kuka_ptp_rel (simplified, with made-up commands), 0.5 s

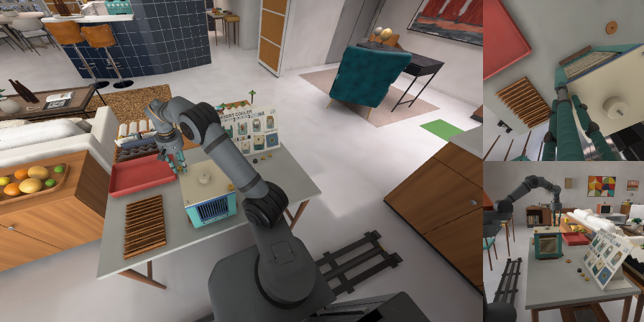R joints 6 -35 46 67 -22 80 -8, 615 209 241, -1 1 -100, 24 -97 -1, 36. Torso joints 822. Base. Camera 13 139 874, 62 -25 -74, -37 -93 0

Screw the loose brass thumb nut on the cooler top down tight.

PTP_REL {A1 1.06, A2 -1.36, A3 0.15, A4 -0.35, A5 -0.09, A6 0.04, A7 -59.30}
